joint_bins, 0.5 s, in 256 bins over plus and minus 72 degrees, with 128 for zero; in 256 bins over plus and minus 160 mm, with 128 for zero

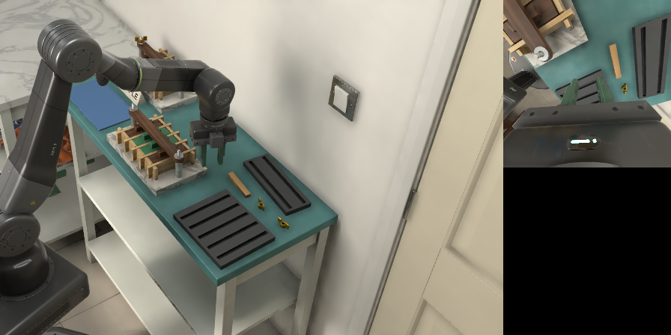R joints 16 34 76 0 70 -69, 544 -205 115, -1 0 -100, 80 -60 -1, 34. Torso joints 399. Base. Camera -471 -981 1234, 63 40 -66, 59 -80 7

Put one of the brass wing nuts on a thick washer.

143 146 110 128 128 112 79 128 128 128 128
